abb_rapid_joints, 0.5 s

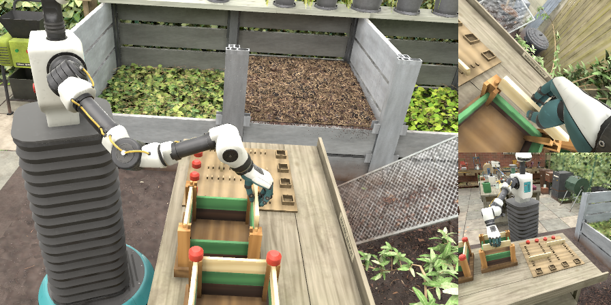R joints 38 49 68 46 -77 -8, 519 -603 221, -3 1 -100, 99 -15 -3, 7, tips 15 35 125, 21 59 126, 4 57 125, -12 53 122, -28 54 110. Torso joints 457. Base. Camera 55 -1558 1045, 30 79 -53, 94 -32 5
MoveAbsJ [37.5,49.4,68.0,45.9,-77.1,-8.4], vmax, fine, tool0;
g_MoveTo 7.4;
Set_thumb [15.2,35.3,124.6];
Set_index [21.0,59.0,125.9];
Set_middle [4.5,56.5,125.3];
Set_ring [-12.3,52.8,121.6];
Set_little [-27.6,53.6,109.6];
Set_torso [457.0];
Set_base [0.0,0.0,0.0];

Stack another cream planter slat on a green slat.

MoveAbsJ [36.6,48.8,67.0,45.7,-75.3,-9.0], vmax, fine, tool0;
g_MoveTo 0.0;
Set_thumb [15.9,50.2,120.0];
Set_index [20.5,50.5,123.0];
Set_middle [4.6,53.1,123.8];
Set_ring [-12.1,50.5,120.9];
Set_little [-27.5,54.4,109.6];
Set_base [0.1,0.1,0.0];
